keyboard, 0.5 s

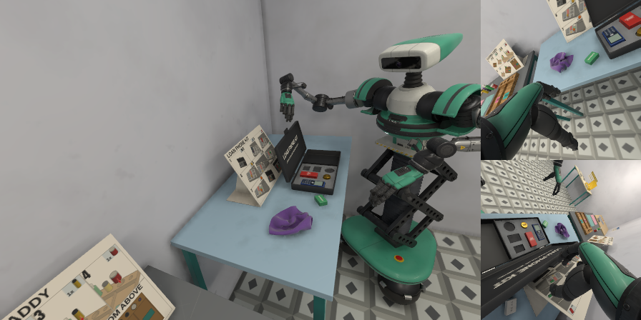R 215 371 1213, -22 98 -1, 3 -1 -100, 48, tips 15 15 124, 24 78 125, 7 78 126, -10 40 66, -22 39 59. L 454 535 628, 0 100 -1, 99 0 -12, 96, tips 15 12 123, 21 -106 124, 4 -106 125, -13 -107 122, -28 -104 102. Base. Camera 669, -6 44 90, 99 15 0

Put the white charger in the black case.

R> a52 f87 w67 k1 q17 j4
